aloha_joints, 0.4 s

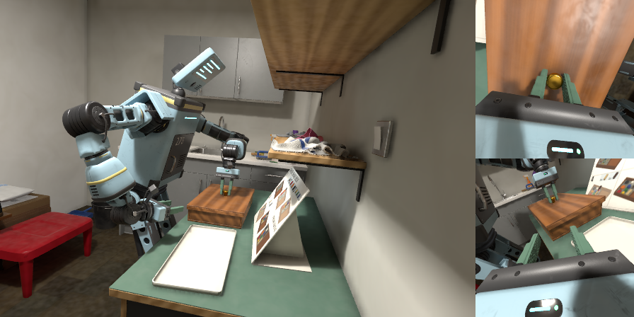R joints 51 94 -105 106 20 64 -161, 220 -359 904, 39 91 -12, 92 -40 -6, 59. L joints 86 15 -93 107 -111 75 4, 353 -48 893, 0 -23 -97, -100 -1 0, 29. Torso joints 485. Base. Camera 607 -1270 1259, -17 97 -15, 98 18 9
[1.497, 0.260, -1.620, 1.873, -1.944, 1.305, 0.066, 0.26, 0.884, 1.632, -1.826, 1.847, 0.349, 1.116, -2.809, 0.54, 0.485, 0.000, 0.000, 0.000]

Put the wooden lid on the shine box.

[1.489, 0.260, -1.626, 1.868, -1.953, 1.298, 0.063, 0.00, 0.884, 1.632, -1.826, 1.847, 0.349, 1.116, -2.809, 0.54, 0.485, 0.000, 0.000, 0.000]
